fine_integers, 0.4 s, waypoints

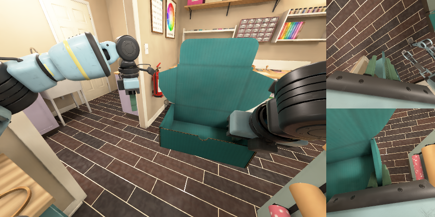R 513 -108 1010, 58 0 -82, 0 -100 0, 9. L 568 265 1022, -1 2 -100, -80 -60 0, 24. Base. Head 18 30. Camera 231 28 1238, 82 27 -50, 31 -95 0
51327,-10769,101049,-29920,-54,-9474,896,56772,26516,102188,-28029,13990,266,2435,0,0,0,3155,5237

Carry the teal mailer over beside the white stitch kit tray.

51159,-10761,101176,-29890,-42,-9509,0,56578,26509,102297,-28020,13986,227,2435,7548,-692,-870,3161,5231
